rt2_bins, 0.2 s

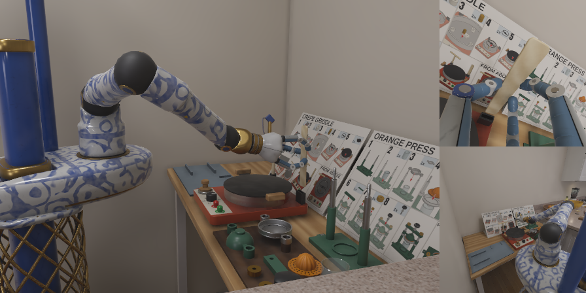R 520 -408 196, 90 -37 -24, -38 -93 -1, 31, tips 0 -28 146, 19 11 145, -18 11 145. Base. Camera -349 -1110 462, 60 77 -22, 79 -62 0

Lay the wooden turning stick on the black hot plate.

0 128 128 128 128 128 128 227 128 128 128 128 128 128 128 128 128 128 128 128
